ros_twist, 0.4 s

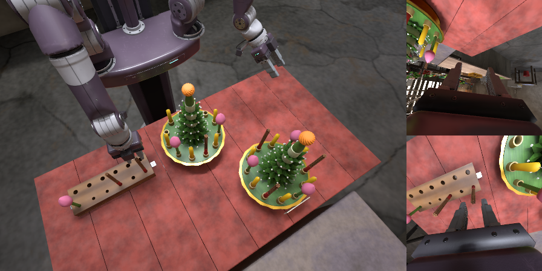R 408 -219 983, 1 0 -100, 17 98 0, 34. L 388 393 1070, 62 38 -68, -52 86 1, 56. Base. Camera 766 -149 1662, -40 23 -89, 50 86 0

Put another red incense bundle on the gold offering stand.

right_twist: {linear: {x: 0.000, y: 0.000, z: -0.013}, angular: {x: 0.00, y: 0.00, z: 0.00}}
right_gripper: {position: 0.034}
left_twist: {linear: {x: 0.001, y: 0.000, z: 0.000}, angular: {x: 0.00, y: 0.00, z: 0.00}}
left_gripper: {position: 0.056}
cmd_vel: {linear: {x: 0.000, y: 0.000}, angular: {z: 0.000}}
